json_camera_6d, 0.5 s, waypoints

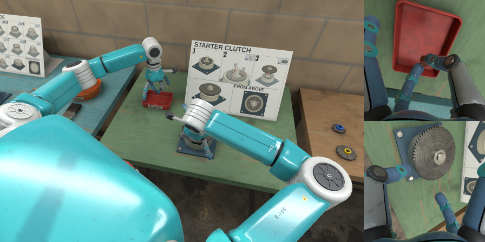R 50 35 775, 4 22 98, 90 -42 6, 52, tips 0 -32 123, 96 0 109, 0 33 123, -96 0 109. L -116 -140 1066, 1 69 73, 74 48 -46, 7, tips 0 10 123, 76 0 121, 0 -11 124, -76 0 121. Base. Camera 756, 0 -69 -73
{"right": {"position": [0.050, 0.035, 0.775], "rotation": [-0.424, -0.880, 0.212, 0.905, -0.421, 0.060], "gripper": 0.052, "thumb": [0.000, -0.032, 0.123], "index": [0.096, 0.000, 0.109], "middle": [0.000, 0.033, 0.123], "ring": [-0.096, 0.000, 0.109]}, "left": {"position": [-0.116, -0.140, 1.066], "rotation": [0.672, -0.543, 0.505, 0.741, 0.485, -0.465], "gripper": 0.007, "thumb": [0.000, 0.010, 0.123], "index": [0.076, 0.000, 0.121], "middle": [0.000, -0.011, 0.124], "ring": [-0.076, 0.000, 0.121]}, "base": [0.000, 0.000, 0.000]}

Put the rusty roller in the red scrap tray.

{"right": {"position": [0.050, 0.036, 0.775], "rotation": [-0.425, -0.880, 0.213, 0.905, -0.422, 0.061], "gripper": 0.052, "thumb": [0.000, -0.033, 0.123], "index": [0.096, 0.000, 0.109], "middle": [0.000, 0.034, 0.123], "ring": [-0.096, 0.000, 0.109]}, "left": {"position": [-0.116, -0.130, 1.082], "rotation": [0.672, -0.543, 0.504, 0.741, 0.485, -0.465], "gripper": 0.000, "thumb": [0.000, 0.002, 0.119], "index": [0.075, 0.000, 0.122], "middle": [0.000, 0.002, 0.117], "ring": [-0.075, 0.000, 0.122]}, "base": [0.000, 0.000, 0.001]}
